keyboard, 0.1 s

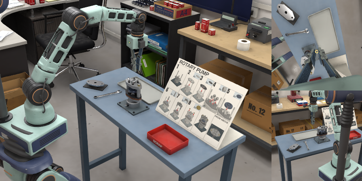R 16 795 1667, -1 100 1, 83 1 56, 12. Base. Camera 981, 1 49 87, 100 -2 0

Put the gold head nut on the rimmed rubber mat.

> d6 f12 w9 e11 x6
